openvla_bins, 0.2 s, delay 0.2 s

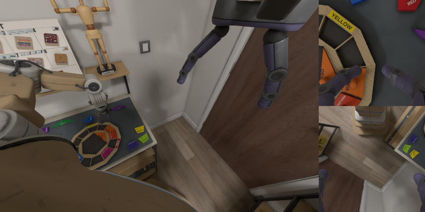R 112 -34 201, 0 70 72, -88 -35 33, 126, tips 0 -74 146, 0 74 147. L -357 84 709, -23 55 80, 38 -71 59, 30, tips 0 24 146, 0 -23 147. Base. Camera 651, 0 -69 -72

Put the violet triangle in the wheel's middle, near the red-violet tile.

128 128 128 128 128 128 255 128 128 128 128 128 128 134 98 157 138 133 166 60 128 128 128 128 128 128 128 128 128
